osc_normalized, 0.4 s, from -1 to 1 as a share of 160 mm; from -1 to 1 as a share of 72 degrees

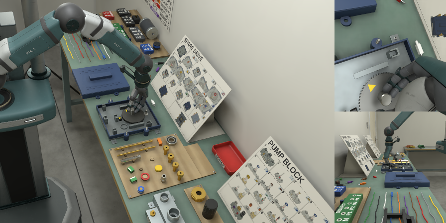R 67 526 45, 28 -52 -80, -37 71 -59, 31, tips 15 24 124, 23 70 125, 7 70 126. Base. Camera 1154 91 1109, -65 36 -67, 39 91 12

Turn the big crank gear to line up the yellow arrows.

[0.028, -0.015, 0.003, -0.001, 0.002, 0.390, 0.38, 0.000, 0.000, 0.000, 0.000, 0.000, 0.000, -0.003, -0.001, -0.006, 0.000, 0.000, 0.000]
